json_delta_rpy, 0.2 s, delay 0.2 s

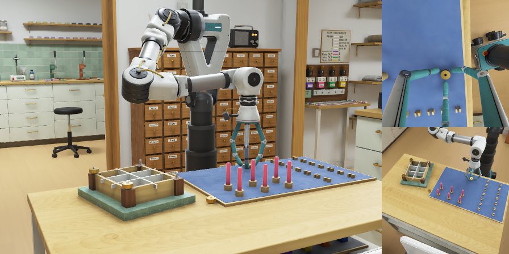R 419 -126 787, 0 0 -100, -68 73 0, 38, tips 0 -25 199, 22 12 200, -22 13 199. Base. Camera 1464 -1134 1145, -80 58 -16, 59 81 0

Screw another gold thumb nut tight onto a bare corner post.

{"arm": {"grip": 0.15, "thumb": {"thumb_x": 0.0, "thumb_y": 9.1, "thumb_z": 0.5}, "index": {"index_x": -7.4, "index_y": -3.5, "index_z": -0.1}, "middle": {"middle_x": 6.8, "middle_y": -4.5, "middle_z": 0.0}}}
